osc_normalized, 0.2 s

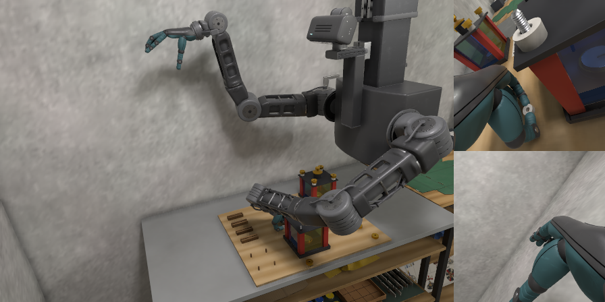R 666 -286 709, 59 -6 -80, 80 -7 59, 96, tips 15 -12 123, 21 106 124, 4 106 125, -13 107 122. L 330 -92 4, 0 -1 -100, 97 25 0, 5, tips 18 -32 106, 18 -60 107, 6 -44 70, -10 -40 61. Base. Camera 808 879 830, -25 -88 -39, -94 31 -10

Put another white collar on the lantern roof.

[0.000, 0.000, 0.000, 0.000, 0.000, 0.000, -1.00, 0.000, 0.000, 0.000, 0.000, 0.000, 0.000, 0.000, 0.000, 0.000, 0.000, 0.000, 0.000, 0.000, 0.000, 0.000, 0.000, 0.000, 0.000, 0.98, 0.000, 0.000, 0.000, 0.000, 0.000, 0.000, 0.000, 0.000, -0.010, 0.000, 0.000, -0.010, 0.000, 0.000, 0.000]
